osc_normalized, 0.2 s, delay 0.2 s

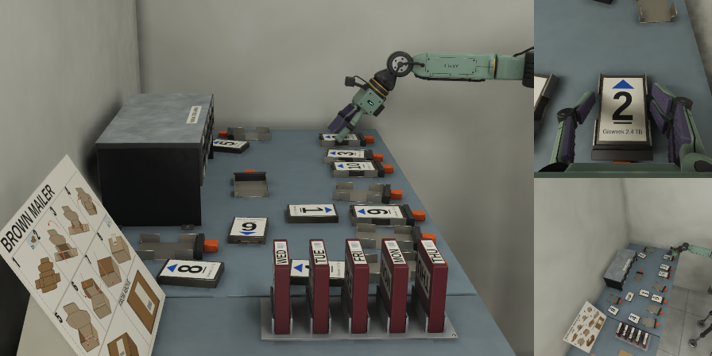R 779 -308 29, 62 18 -77, 27 -96 0, 81. Base. Camera 498 1612 549, 23 -92 -32, -97 -24 0

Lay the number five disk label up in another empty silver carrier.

[0.031, 0.016, 0.130, 0.001, 0.001, -0.006, -0.36, 0.000, 0.000, 0.000]
